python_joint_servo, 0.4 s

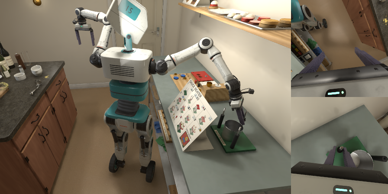R joints 142 53 83 94 83 33 -50, -58 -797 105, -14 -45 -88, -95 30 0, 30. L joints 138 -9 93 86 43 97 101, 329 501 384, 0 0 -100, 0 100 0, 128. Torso joints 397. Base. Camera -989 -422 835, 79 23 -56, 27 -96 -1
right.servo_j([2.485, 0.923, 1.446, 1.633, 1.450, 0.573, -0.867])
right.gripper.move(0.030)
left.servo_j([2.408, -0.152, 1.630, 1.498, 0.748, 1.697, 1.767])
left.gripper.move(0.128)
torso.move(0.397)
base.move(0.000, 0.000, 0.000)

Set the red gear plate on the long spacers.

right.servo_j([2.481, 0.908, 1.430, 1.637, 1.437, 0.593, -0.851])
right.gripper.move(0.032)
left.servo_j([2.408, -0.151, 1.630, 1.497, 0.748, 1.697, 1.767])
